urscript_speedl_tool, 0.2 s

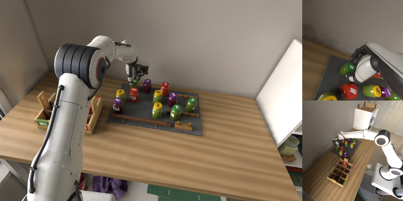R -57 641 890, 0 100 0, 39 0 92, 50, tips 21 30 177, 33 101 178, 9 102 178, -14 57 94, -31 55 85. Base. Camera 743, 5 67 74, 100 -7 0

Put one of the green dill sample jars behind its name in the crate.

speedl(in_tool([0.000, 0.000, 0.017, 0.00, 0.00, 0.00]), a=5)
rq_move(178)
set_thumb([0.001, 0.012, 0.000])
set_index([0.000, -0.016, 0.000])
set_middle([0.000, -0.016, 0.000])
set_ring([0.000, 0.000, 0.000])
set_little([0.000, 0.000, 0.000])
set_base([0.000, 0.000, 0.00])
